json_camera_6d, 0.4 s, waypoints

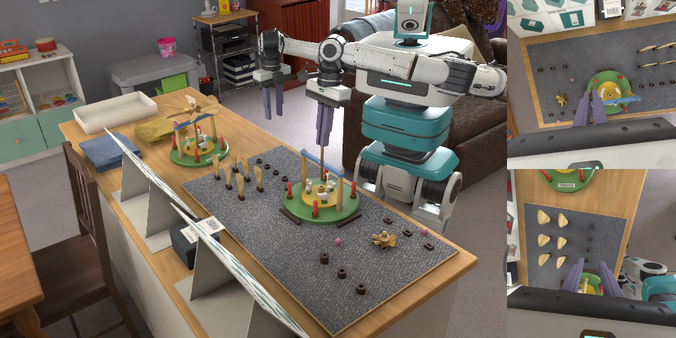R 73 -196 1545, 7 86 50, 83 -32 45, 38. L 195 -79 1230, -3 89 46, -55 -39 73, 6. Base. Camera 889, -7 -85 -52
{"right": {"position": [0.073, -0.196, 1.545], "rotation": [-0.552, -0.384, 0.740, 0.831, -0.324, 0.452], "gripper": 0.038}, "left": {"position": [0.195, -0.079, 1.230], "rotation": [-0.832, 0.231, -0.504, -0.554, -0.394, 0.734], "gripper": 0.006}, "base": [0.000, 0.000, 0.000]}

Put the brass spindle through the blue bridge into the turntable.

{"right": {"position": [0.070, -0.199, 1.549], "rotation": [-0.553, -0.393, 0.735, 0.831, -0.325, 0.451], "gripper": 0.038}, "left": {"position": [0.202, -0.146, 1.289], "rotation": [-0.832, 0.235, -0.502, -0.553, -0.397, 0.732], "gripper": 0.000}, "base": [0.000, 0.000, 0.000]}
